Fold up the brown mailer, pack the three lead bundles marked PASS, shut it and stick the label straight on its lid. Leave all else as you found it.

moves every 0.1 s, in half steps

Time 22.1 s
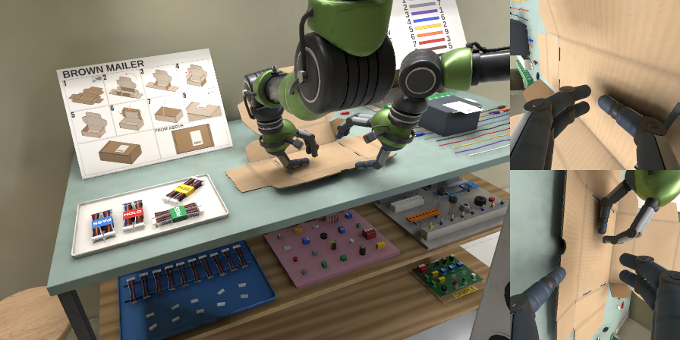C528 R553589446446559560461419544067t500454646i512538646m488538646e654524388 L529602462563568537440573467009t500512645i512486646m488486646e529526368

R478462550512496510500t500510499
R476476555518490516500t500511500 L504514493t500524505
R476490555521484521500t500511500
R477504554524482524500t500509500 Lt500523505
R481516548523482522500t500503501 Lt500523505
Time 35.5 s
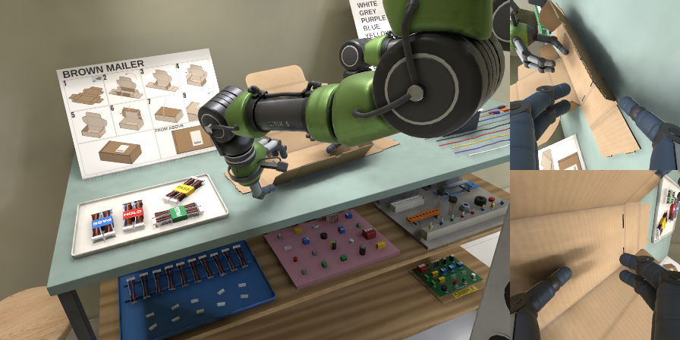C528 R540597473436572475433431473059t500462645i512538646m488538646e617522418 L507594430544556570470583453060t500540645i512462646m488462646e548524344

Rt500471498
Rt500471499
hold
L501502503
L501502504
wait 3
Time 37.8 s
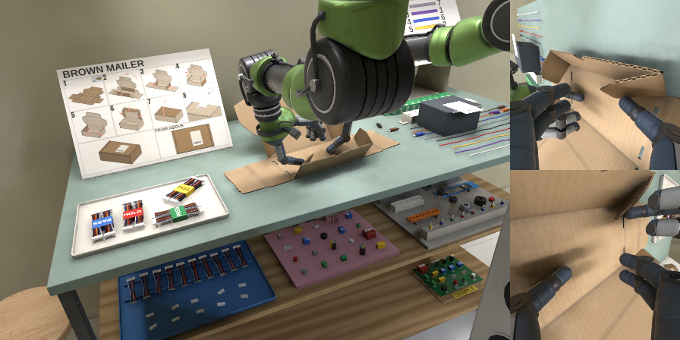C528 R540597473436573475433431473059t500462645i512538646m488538646e617522418 L529592452566568530438573472060t500539645i512462646m488462646e532526360

hold
hold
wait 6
Rt500469497
hold
hold
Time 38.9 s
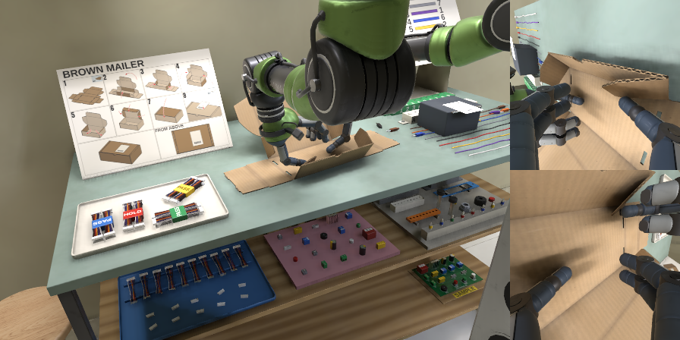C528 R540597473436573475433431473059t500462645i512538646m488538646e617522418 L530592451566569529436572472060t500539645i512462646m488462646e532526360

Lt500501500
hold
hold
Lt500501501
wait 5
Lt500500499
hold
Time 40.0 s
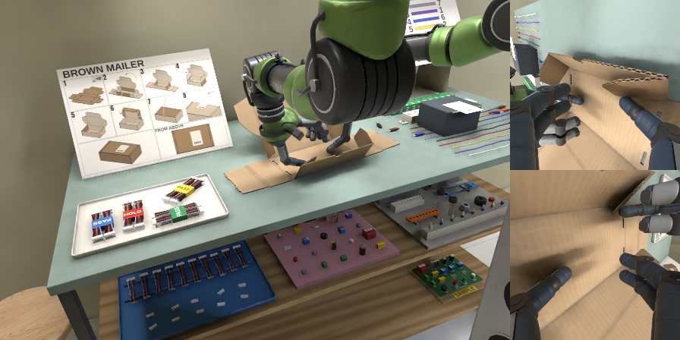C528 R540597473436573475433431473059t500462645i512538646m488538646e617522418 L530592451566569529436572472060t500539646i512462646m488462646e532526360

hold
hold
L497500501
L482492503501498498500
L461484503502494494500
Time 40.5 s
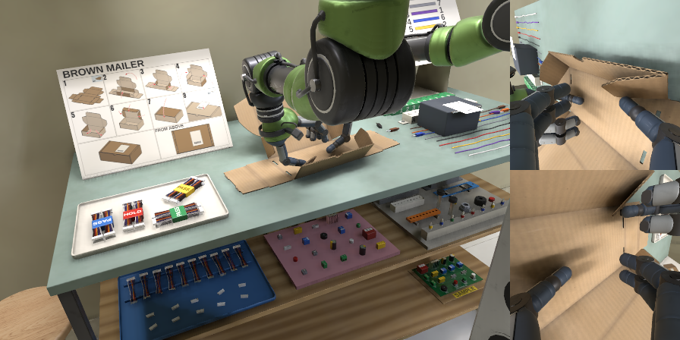C528 R540597473436573475433431473059t500462645i512538646m488538646e617522418 L530592451566569530437572472060t500539645i512462646m488462646e532526360

L441478494502490492500
L426476483505482491500
L412480475505472491500
L402486472505462491500
L397492474504456493500
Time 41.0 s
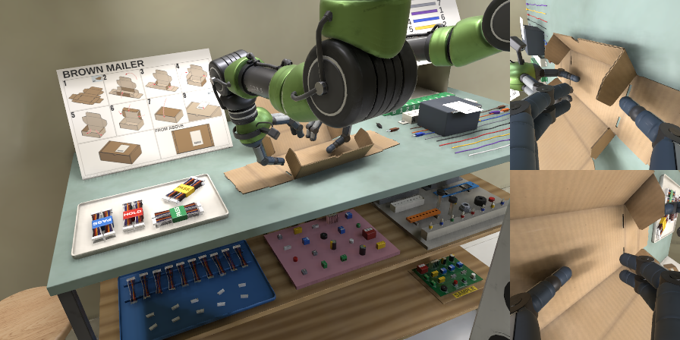C528 R540597473436573475433431473059t500462645i512538646m488538646e617522418 L514588448565564542446577466060t500539645i512462646m488462646e532526359

L396498478504450495500
L402504484503446497500
L409512489503442499500
L419516491503440499500
L423520493503438499500
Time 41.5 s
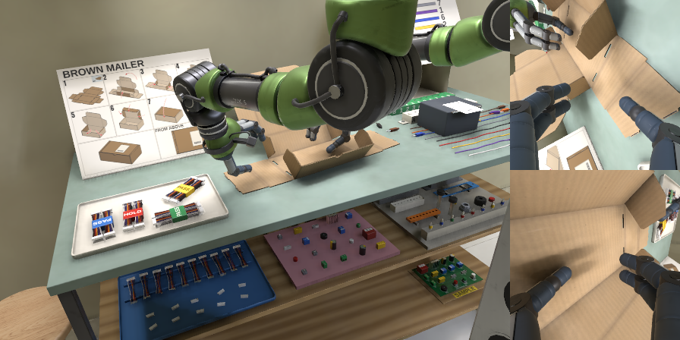C528 R540597473436573475433431473059t500462645i512538646m488538646e617522418 L493588445545560565465580450060t500539645i512462646m488462646e533526357

Rt500469498 L426522494503438499500
L432522496503440499500
L453516498503458499500
L475508499502476501500
hold
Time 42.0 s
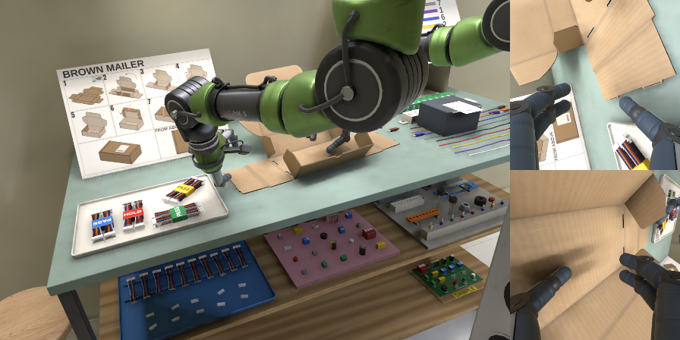C528 R540597473436573475433431473059t500462645i512538646m488538646e617522418 L480592444520558579486581443060t500539645i512462646m488462646e535526356

hold
L499500502
hold
L503512505
L506530506
